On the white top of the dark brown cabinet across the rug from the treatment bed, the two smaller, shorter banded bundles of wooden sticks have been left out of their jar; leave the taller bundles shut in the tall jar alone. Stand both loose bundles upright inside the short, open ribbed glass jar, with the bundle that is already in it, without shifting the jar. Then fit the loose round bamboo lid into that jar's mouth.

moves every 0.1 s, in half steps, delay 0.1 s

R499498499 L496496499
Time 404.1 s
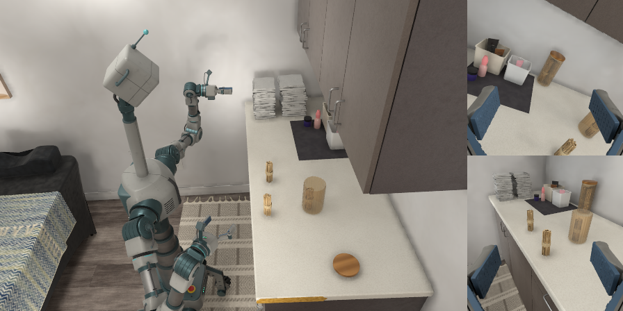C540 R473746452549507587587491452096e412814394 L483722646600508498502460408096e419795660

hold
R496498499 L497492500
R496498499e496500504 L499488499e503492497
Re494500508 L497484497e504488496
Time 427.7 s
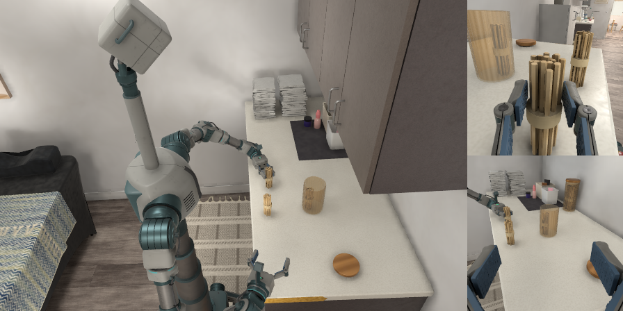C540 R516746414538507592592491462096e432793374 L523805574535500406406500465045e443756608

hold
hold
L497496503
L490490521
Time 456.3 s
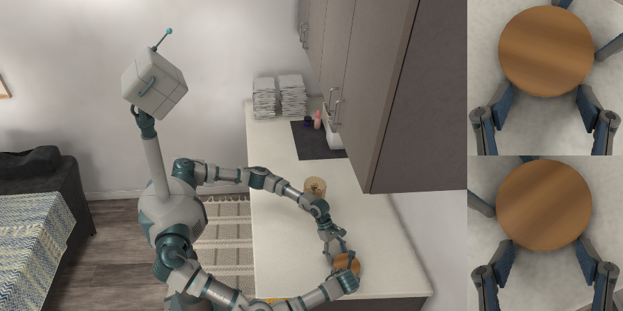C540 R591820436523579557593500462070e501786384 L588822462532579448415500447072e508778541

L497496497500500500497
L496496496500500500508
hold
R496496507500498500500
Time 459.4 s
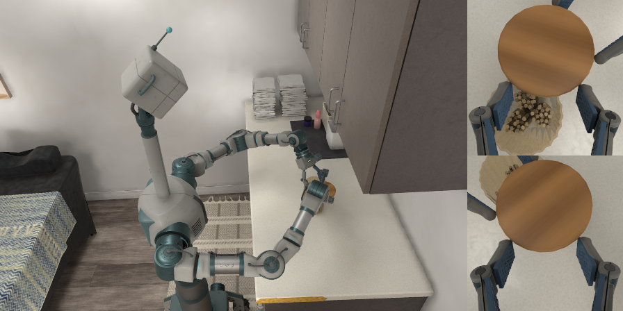C540 R575776501523580556592500461070e512764416 L572778526533579448416499446071e488762591

R493496501
R491496508 L494496494
R487498527 L491498514
R484500546 L487500535
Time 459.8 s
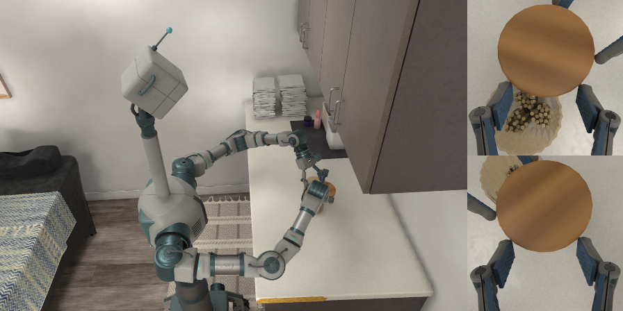C540 R575775501523579556592500462070e512764416 L572778526533579448416500446071e488762591

R479500562 L484500549
R478500566 L481500555
R478502563 L481502552
R479502556 L482504542
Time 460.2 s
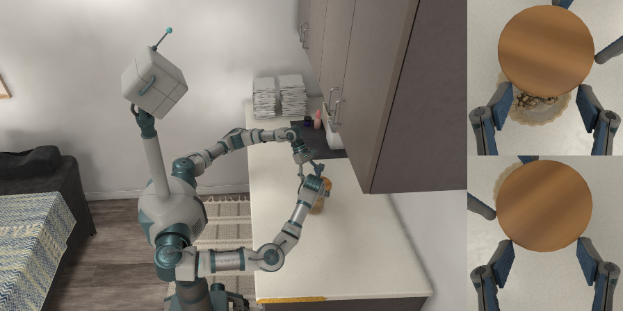C540 R572776512523579556592500462070e512763424 L569779537533579448416500446071e483762596

R485506537 L488506522
R488510517 L493512504
R493514504 L496514493
R494514503 L499514490
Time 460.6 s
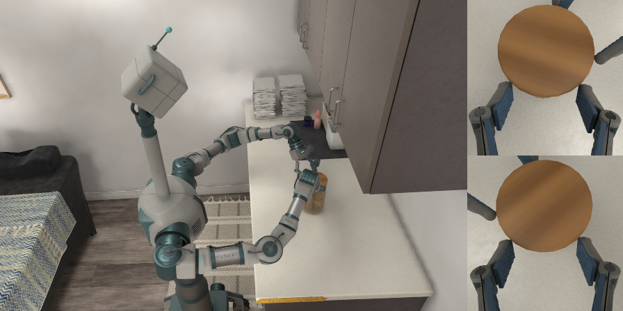C540 R570779520523580556592500461070e511763429 L567781545533579448416499446071e478763600

R494514503 L499514490
R493514504 L497514491
R493508504
hold
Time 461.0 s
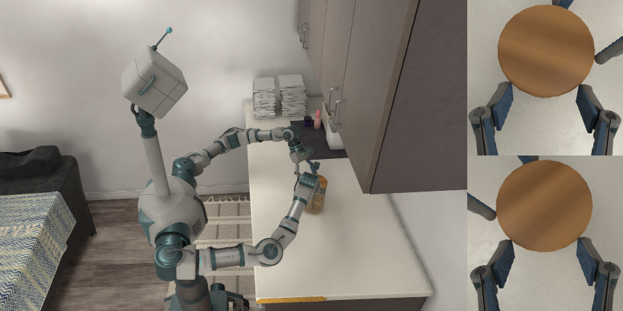C540 R571782519524579556592500461071e511765428 L567784544533579448416500446072e478765600

R493500504 L497502491
hold
R491500503500498500512 L496502493501502501511
R492498494 L494498503
R493490482501496501519 L491490514500502500518
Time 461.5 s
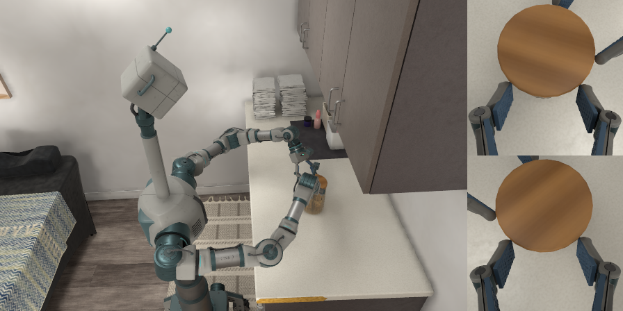C540 R570783520524579556592499461072e511765428 L567785544533579448416500446072e478765600

R494470462 L487470529
R489450455503500500505e505492473 L481450538499500499506
R485428447507500496500e505490462 L475428543494500497500
R484416449511500495500 L474416542489500494500
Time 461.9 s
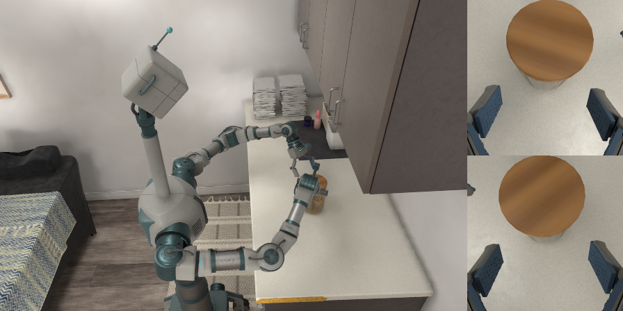C540 R569777514523579557593500462096e512765423 L565780550533578447415500447096e475763602

R485424459514500495500 L478424532487500493500
R489444474513500496500 L484444518489500491500
R495468486509500497500 L491468508493500496500
hold
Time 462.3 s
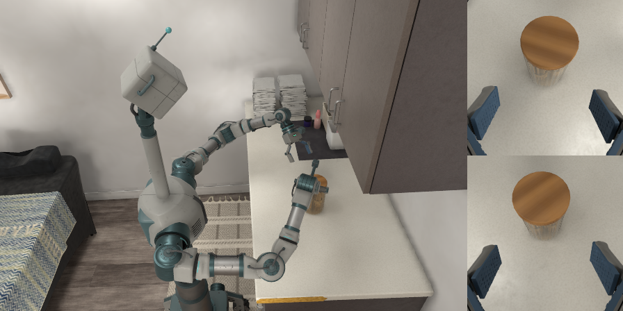C540 R566763506527572564593499462096e512763413 L561765558537572441416500446096e470760606

hold
hold
R496496499
hold
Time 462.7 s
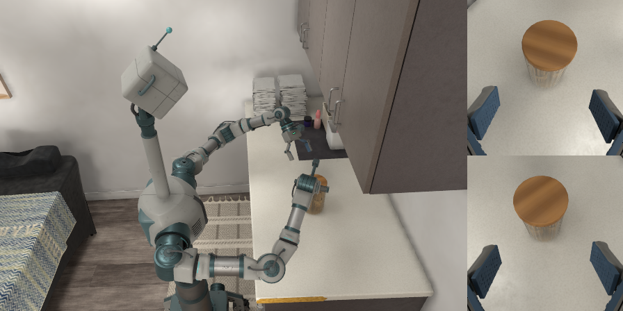C540 R566761505527571565593500462096e512763412 L561764558537571440415500447096e470760606

R497496497 L497496494
R497496494 L499496493
hold
hold
hold
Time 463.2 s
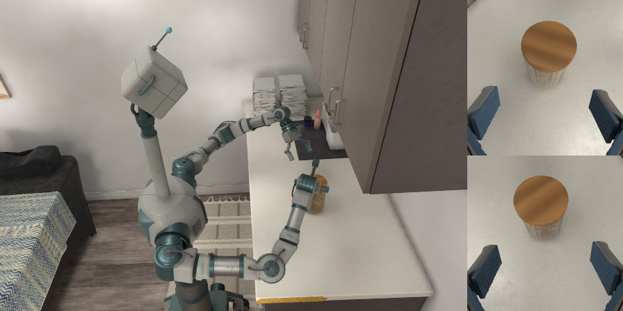C540 R566761505527571565593499462096e512763412 L561764558537571440416499447096e470760606

hold
hold
hold
hold
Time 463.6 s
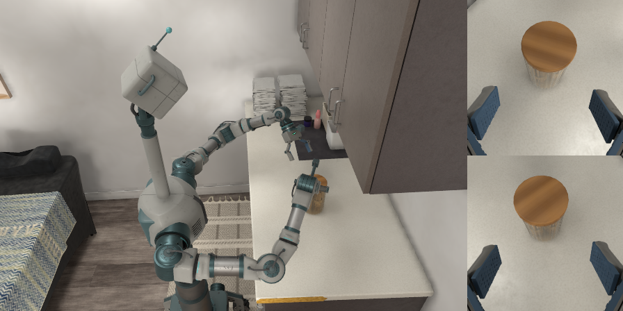C540 R566761505527571565593499462096e512763412 L561764558537571440415500447096e470760606

hold
hold
hold
hold
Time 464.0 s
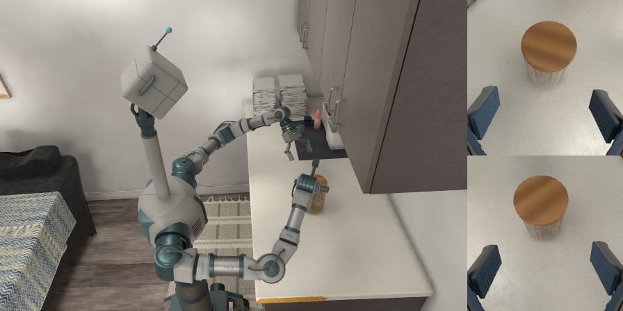C540 R566761505527571565593499462096e512763412 L561764558537571440415500447096e470760606

done
